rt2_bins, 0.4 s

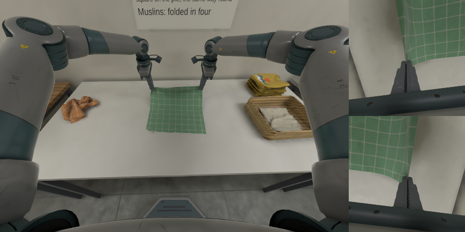R 782 -174 112, 14 5 -99, 99 -1 14, 2. L 784 145 113, 14 -8 -99, -99 1 -14, 2. Base. Head 0 49. Camera 136 0 575, 66 0 -76, 0 -100 0

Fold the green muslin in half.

0 103 121 140 128 128 122 255 107 121 141 128 129 121 254 128 128 128 128 128
